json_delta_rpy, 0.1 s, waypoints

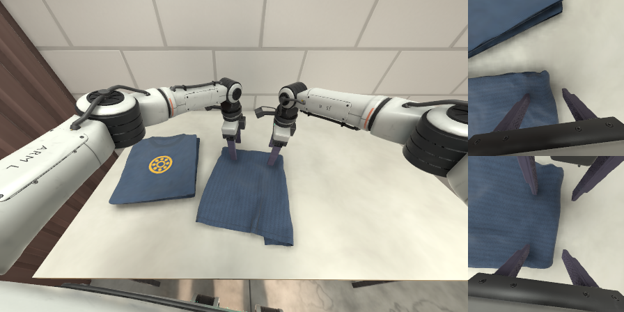R 622 -77 52, 11 6 -99, 99 -6 10, 85. L 632 71 50, 10 -8 -99, 99 -7 10, 85. Base. Head 8 46. Camera 150 11 503, 69 10 -72, 14 -99 0

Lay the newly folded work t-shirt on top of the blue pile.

{"right": {"position": {"x": 1.5, "y": 0.5, "z": -18.9}, "rotation": {"roll": 0.1, "pitch": -0.7, "yaw": 0.1}}, "left": {"position": {"x": 1.8, "y": 0.5, "z": -18.0}, "rotation": {"roll": -0.1, "pitch": -0.7, "yaw": -0.1}}, "head": {"pan": 0.9, "tilt": -0.1}}
